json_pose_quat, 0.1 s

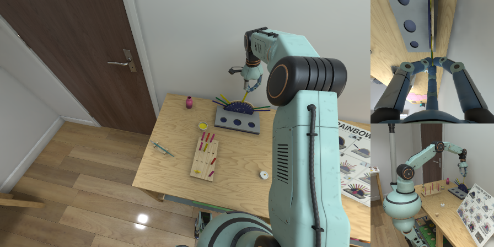R 658 18 216, 1 -25 -97, 86 -49 14, 1, tips 0 -7 147, 7 5 147, -7 4 147. Base. Head 12 57. Camera 37 225 756, 53 11 -84, 21 -98 0
{"arm": {"position": [0.658, 0.018, 0.216], "rotation": [0.113, 0.862, 0.490, -0.057], "gripper": 0.001, "thumb": [0.000, -0.007, 0.147], "index": [0.007, 0.005, 0.147], "middle": [-0.007, 0.004, 0.147]}, "base": [0.000, 0.000, 0.000], "head": [0.211, 0.995]}

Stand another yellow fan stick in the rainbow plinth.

{"arm": {"position": [0.657, 0.018, 0.206], "gripper": 0.000, "thumb": [0.000, -0.004, 0.145], "index": [0.003, 0.002, 0.145], "middle": [-0.005, 0.003, 0.145]}, "head": [0.209, 0.993]}
